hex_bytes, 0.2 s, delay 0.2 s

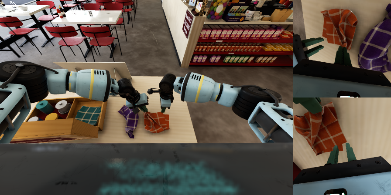R 100 562 359, -1 100 -5, -1 5 100, 25. L -8 540 336, 42 91 1, -91 42 1, 2. Base. Head 0 52. Camera 623, 0 78 62, 100 0 0

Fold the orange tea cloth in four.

81483189481D7F876FC6D800800800800800800F9D800800800800800
